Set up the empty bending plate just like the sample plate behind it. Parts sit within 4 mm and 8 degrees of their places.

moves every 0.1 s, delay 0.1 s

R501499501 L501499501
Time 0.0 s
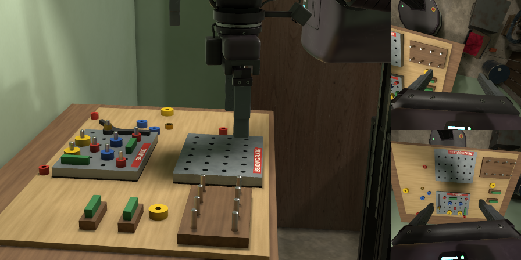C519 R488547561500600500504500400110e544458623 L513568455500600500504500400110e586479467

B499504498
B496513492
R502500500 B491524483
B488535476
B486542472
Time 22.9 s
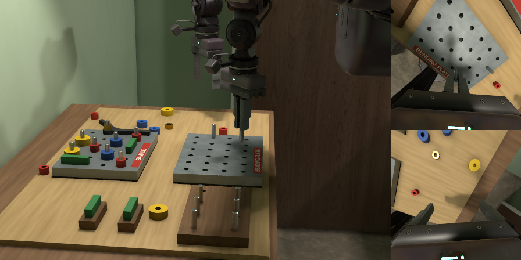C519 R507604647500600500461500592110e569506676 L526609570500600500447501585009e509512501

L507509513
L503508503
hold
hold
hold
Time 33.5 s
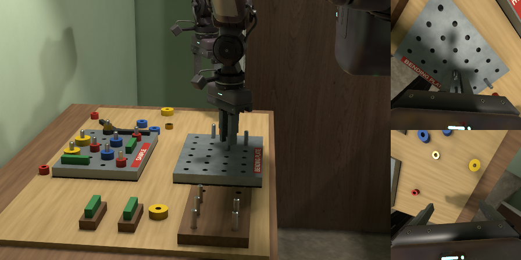C519 R507604646500600500461500592110e569506676 L518616567500600500447500585020e509514501

L497472482
L493479467e505483468
L490487455500500500504
L489493449
L488498447
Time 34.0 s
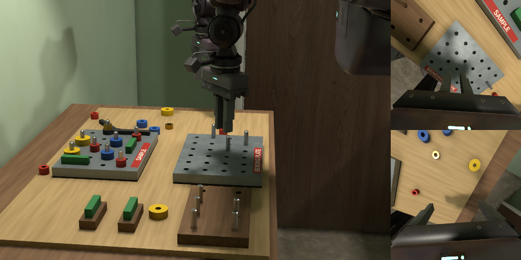C519 R507604646500600500461500592110e569506676 L514605551500600500447500585020e511506486

L488500448
L489500449
L488500449e522499458
L488501448e525498460
L488502448
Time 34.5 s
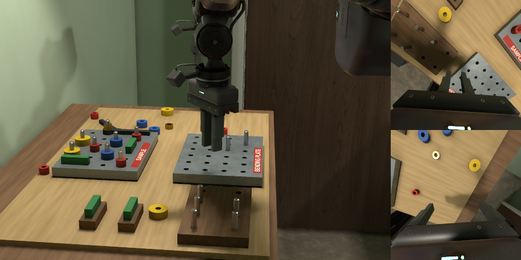C519 R507604646500600500461500592110e569506676 L506605523500600500447500585024e521506459

L490503452
L491505458
L494508471
L497510486
L499508496
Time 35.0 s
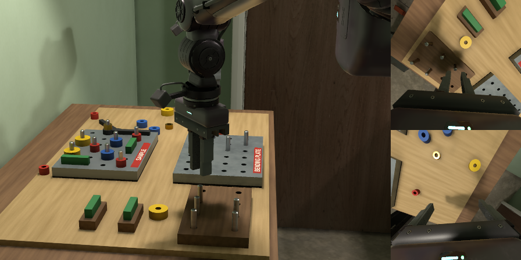C519 R507604646500600500461500592110e569506676 L501608502500600501447500585024e533509443

L501503499
hold
hold
hold
L501506500
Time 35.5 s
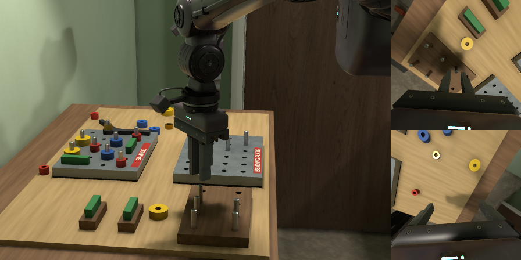C519 R507604646500600500461500592110e569506676 L501609501500600500447500585024e534510442

L501513501
L501518501
L501520500e494513503
L501516499e497514500
L502511499e496508503
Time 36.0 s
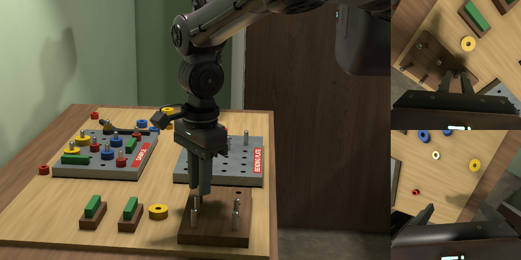C519 R507604646500600500461500592110e569506676 L501618502500600500447500585024e531513443

L501505500e497503502
L501501500e498501502
hold
L501499500500500500476
hold
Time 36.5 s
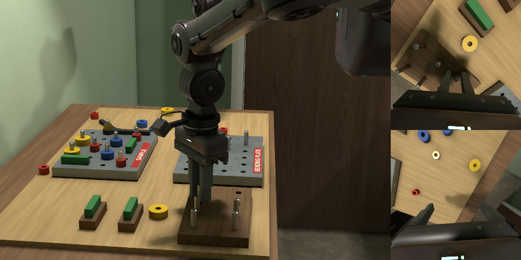C519 R507604646500600500461500592110e569507676 L501620502500600500447500585024e531515444

hold
hold
hold
hold
L501498499
L501492499
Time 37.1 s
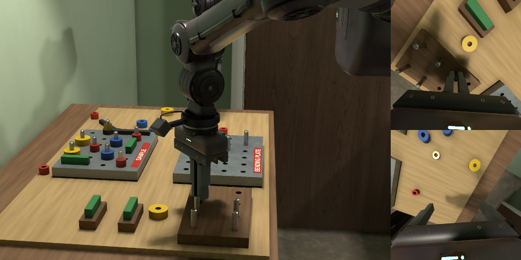C519 R507604646500600500461500592110e569507676 L501620502500600500447500585009e531515444

L501484500
L501475501
L501472506
L500478520
L499487536
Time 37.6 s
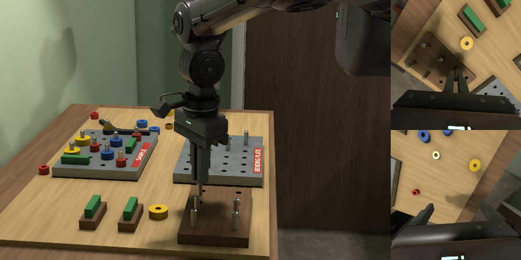C519 R507604646500600500461500592110e569507676 L501610503500600500446500584009e533512442

L498495547e469493537
L497498553e468495544
L497499554e471497546
L499500553
L499501553
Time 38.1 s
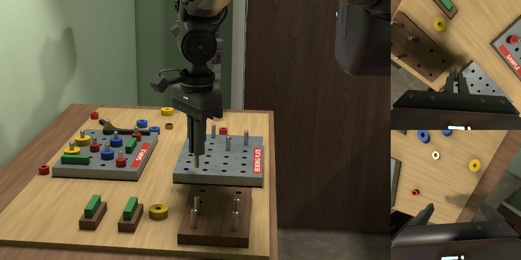C519 R507604646500600500461500592110e569506676 L499607528500600499447501585009e518509463

L498501553
L497501553
L498502552e491503551
L498505546
L499506537
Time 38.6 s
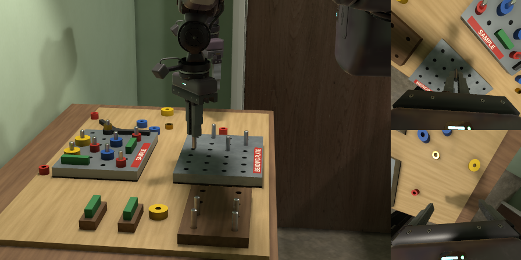C519 R507604647500600500461500592110e569507676 L498608558500600500447501585009e510511490

L500508522
L500508508
L501506501
hold
hold
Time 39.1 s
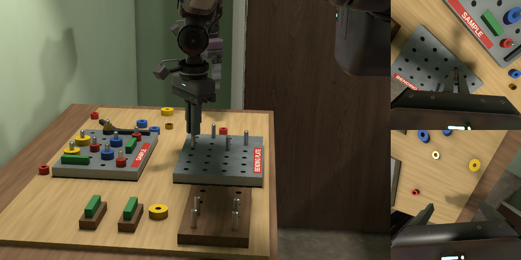C519 R507604646500600500461500592110e569507676 L498613569500600500447500585009e509514502

hold
hold
L500499498
L500500498
L500502498
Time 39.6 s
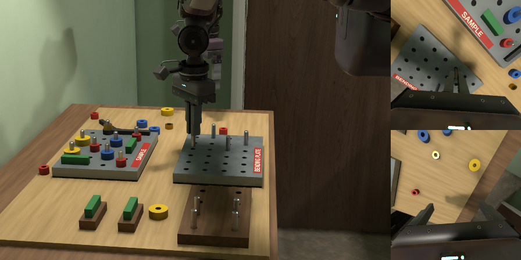C519 R507604647500600500461500592110e569507676 L498613569500600500447500585009e509514502

L501505498
L501509499
L502511499
L502512499
L501509499
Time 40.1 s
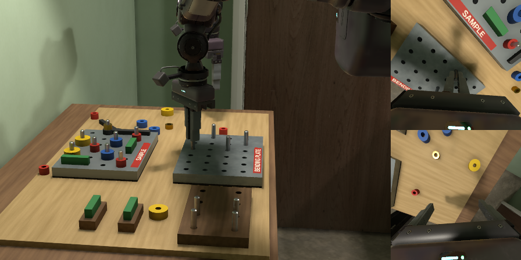C519 R507604646500600500461500592110e569507676 L498617569500600500447500585009e509517502

hold
L501500499
hold
hold
L501500499500499500512
hold
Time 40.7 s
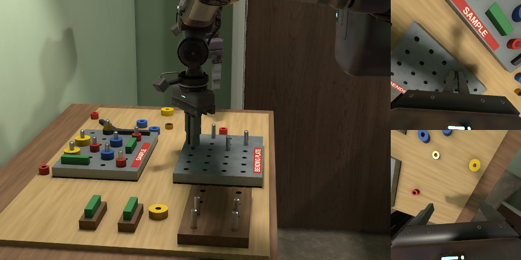C519 R507604646500600500461500592110e569507676 L498619569500600500446500584009e509518502

hold
hold
hold
hold
L501495499
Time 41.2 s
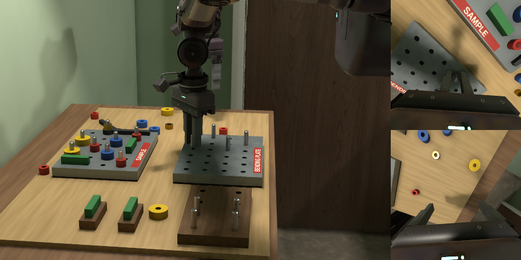C519 R507604646500600500461500592110e569507676 L498619569500600500446500584021e509518503

L501487499
L501476497
L501464493e502478490
L502463482e505466484
L502470467e506471471
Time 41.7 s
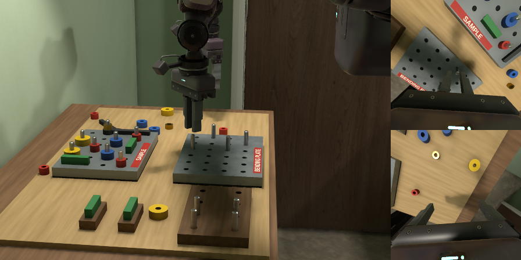C519 R507604647500600500461500592110e569506676 L498607567500600500446500584021e509513500

L502482454500500500504e507484458
L502492447e509492453
L503499445
L503502446
L503504446
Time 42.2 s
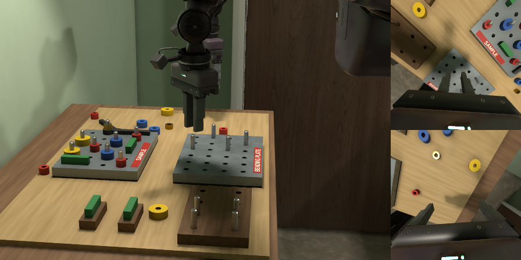C519 R507604646500600500460500592110e569507676 L498601541500600500446500584025e514503477

L503503446
L503503446e524501457
L503504445e527502459
L502504446e529506461
L502505446e531507464
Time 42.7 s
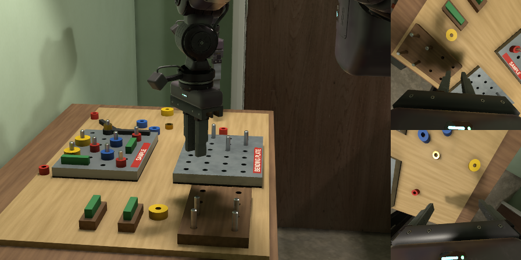C519 R507604646500600500461500592110e569506676 L499603512500600500446500584025e526505452

L503506450
L502508457
L502510469
L502511484
L500508495
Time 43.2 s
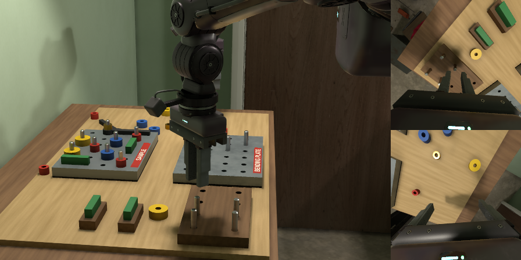C519 R507604646500600500461500592110e569506676 L499608489500600500446500584025e542510436

hold
L501500501
hold
hold
L501505500500501500500
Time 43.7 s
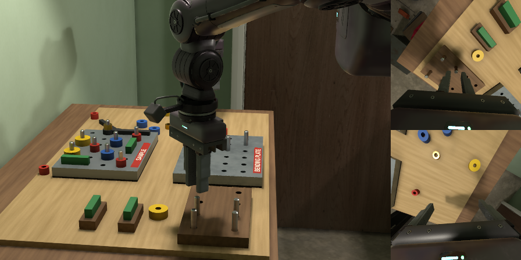C519 R507604646500600500461500592110e569506676 L499610489500600500446500584025e542511435

L501512501
L501518501e493512503
L501520500e494516502
L502516499e497513500
L502511500e497509501
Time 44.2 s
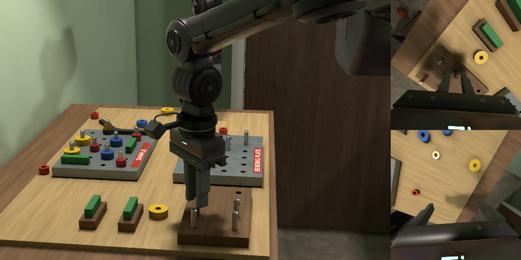C519 R507604646500600500461500592110e569506676 L499618489500600500447500585025e540515436

hold
L501501500
L500499500500500500476
hold
hold
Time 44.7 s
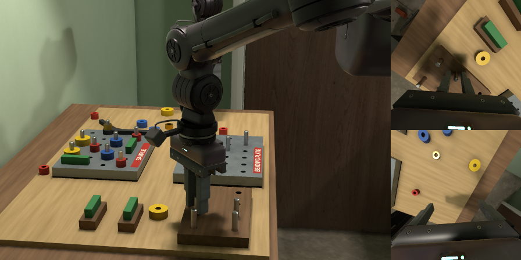C519 R507604646500600500461500592110e569506676 L499620489500600500447500585025e539518436

hold
hold
hold
L502498500
L501491500
L501483500
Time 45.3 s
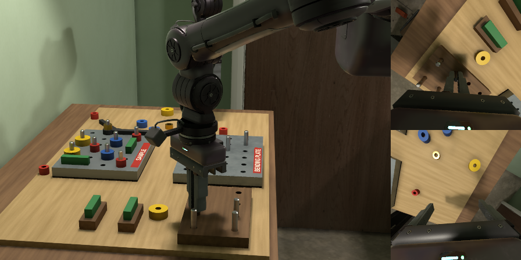C519 R507604646500600500461500592110e569506676 L500619489500600500447500585009e539518436

L501475502
L502472506
L503478521
L504488537500500500500
L505495548e467491529
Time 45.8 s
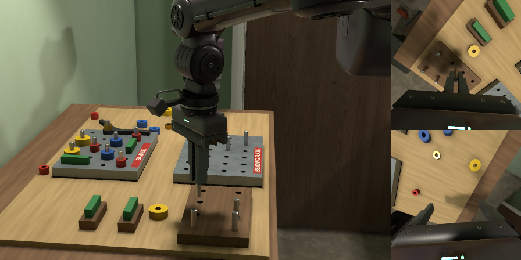C519 R507603646500600500461500592110e569506676 L500608496500600500447500584009e539514436

L505498554e464492535
L506499555e465495539
L507501554e467498543
L506501554
L506501554
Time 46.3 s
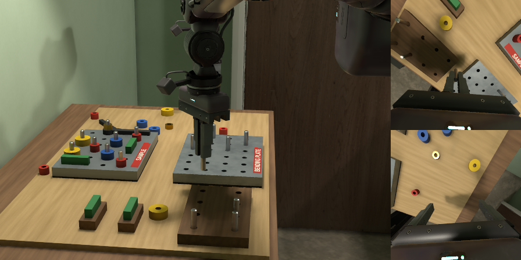C519 R507604646500600500461500592110e569506676 L503607525500600500447500585009e521511456

L506501554e478496551
L506502553e483491554
L505504547e488496548
L505506538
L503508523
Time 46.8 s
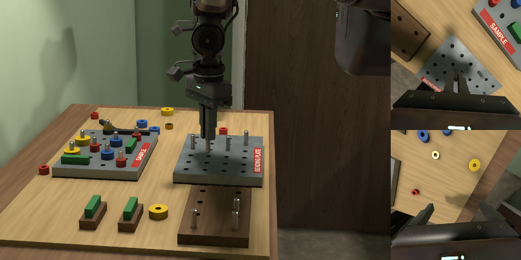C519 R507604647500600500461500592110e569506676 L506609553500600500447500585009e511509484

L501509509
L501506501
hold
hold
hold
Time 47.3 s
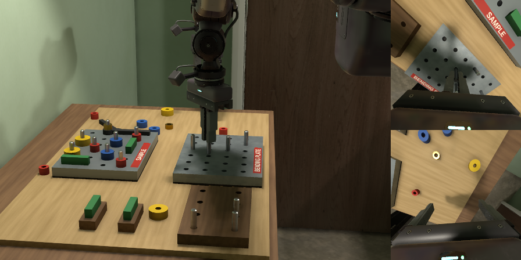C519 R507604646500600500460500592110e569506676 L506613558500600500446500584009e509512491

L501501499
L500503499
L501507498
L501511498
L501513499
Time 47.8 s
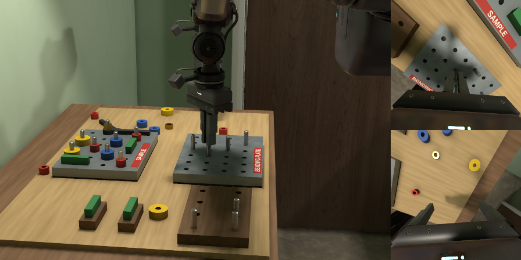C519 R507604646500600500461500592110e569506676 L506615558500600500447500585009e509513491

L501512499
L501506499
hold
hold
L501500499500500500511
hold
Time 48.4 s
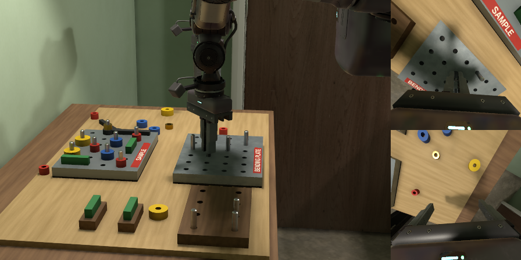C519 R507604646500600500461500592110e569506676 L506619558500600500447500585009e509516492

hold
hold
hold
hold
L501495499
L501489499
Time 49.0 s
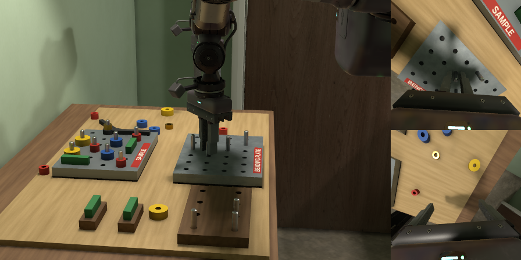C519 R507604646500600500461500592110e569506676 L506619558500600500447500585020e509516492

L501480497
L501472495
L503471485
L506477470
L508484458500500500504e511488460
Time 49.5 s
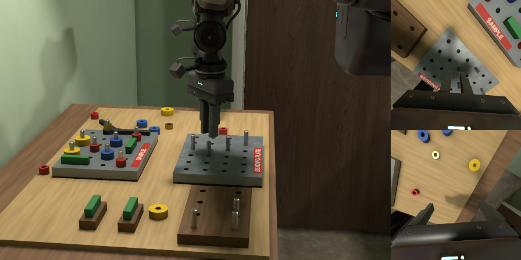C519 R507604647500600500461500592110e569506676 L507607553500600500447500585020e510510487

L508490452e515489456
L508495450
L509497450
L509498450
L509498450
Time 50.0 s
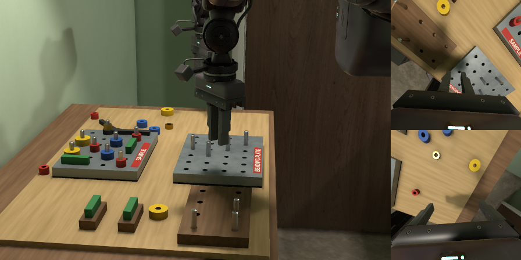C519 R507604646500600500461500592110e569507676 L511603527500600500447500585024e519506462

L509499450
L508498450e538506458
L508500450e541507462
L509502451
L508507456
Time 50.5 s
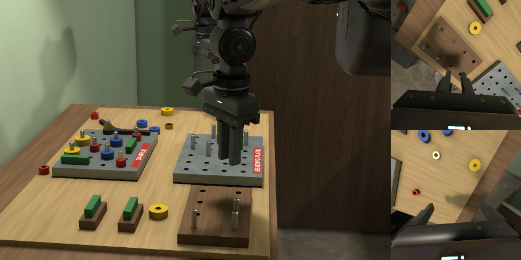C519 R507604646500600500461500592110e569506676 L515603500500600500447499585024e539510437

L506512465
L504514477
L502512490
L501508498
hold
